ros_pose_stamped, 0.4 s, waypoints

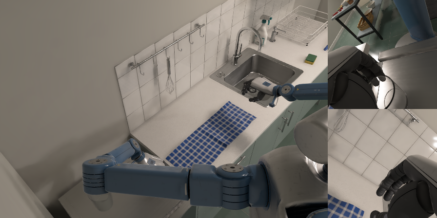R 916 -18 195, 35 31 -88, 66 59 47, 35, tips 22 38 176, 30 94 178, 6 95 178, -18 96 173, -39 98 155. L 437 558 14, 0 0 -100, 28 96 0, 71, tips 22 -21 176, 30 -114 178, 6 -113 178, -18 -108 173, -39 -111 155. Camera -367 419 1425, 70 5 -72, 1 -100 -6
right_pose: {position: {x: 0.9163, y: -0.0183, z: 0.1954}, orientation: {x: 0.396, y: 0.886, z: 0.220, w: 0.097}}
right_gripper: {position: 0.0351}
right_thumb: {thumb_x: 0.0216, thumb_y: 0.0381, thumb_z: 0.1764}
right_index: {index_x: 0.0295, index_y: 0.0944, index_z: 0.1779}
right_middle: {middle_x: 0.0059, middle_y: 0.0947, middle_z: 0.1776}
right_ring: {ring_x: -0.0176, ring_y: 0.0955, ring_z: 0.1728}
right_little: {little_x: -0.0389, little_y: 0.0983, little_z: 0.1549}
left_pose: {position: {x: 0.4373, y: 0.5583, z: 0.0141}, orientation: {x: -0.140, y: -0.990, z: 0.000, w: 0.002}}
left_gripper: {position: 0.0711}
left_thumb: {thumb_x: 0.0215, thumb_y: -0.0208, thumb_z: 0.1764}
left_index: {index_x: 0.0298, index_y: -0.1136, index_z: 0.1780}
left_middle: {middle_x: 0.0058, middle_y: -0.1129, middle_z: 0.1782}
left_ring: {ring_x: -0.0180, ring_y: -0.1077, ring_z: 0.1731}
left_little: {little_x: -0.0394, little_y: -0.1107, little_z: 0.1555}

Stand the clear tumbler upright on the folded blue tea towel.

right_pose: {position: {x: 0.9162, y: -0.0186, z: 0.1956}, orientation: {x: 0.396, y: 0.886, z: 0.220, w: 0.096}}
right_gripper: {position: 0.0350}
right_thumb: {thumb_x: 0.0217, thumb_y: 0.0375, thumb_z: 0.1767}
right_index: {index_x: 0.0296, index_y: 0.0949, index_z: 0.1781}
right_ring: {ring_x: -0.0173, ring_y: 0.0958, ring_z: 0.1724}
right_little: {little_x: -0.0388, little_y: 0.0985, little_z: 0.1549}
left_pose: {position: {x: 0.4374, y: 0.5582, z: 0.0144}, orientation: {x: -0.140, y: -0.990, z: -0.001, w: 0.002}}
left_gripper: {position: 0.0539}
left_thumb: {thumb_x: 0.0225, thumb_y: -0.0359, thumb_z: 0.1745}
left_index: {index_x: 0.0299, index_y: -0.1043, index_z: 0.1771}
left_middle: {middle_x: 0.0057, middle_y: -0.1035, middle_z: 0.1762}
left_ring: {ring_x: -0.0180, ring_y: -0.1051, ring_z: 0.1731}
left_little: {little_x: -0.0393, little_y: -0.1081, little_z: 0.1555}
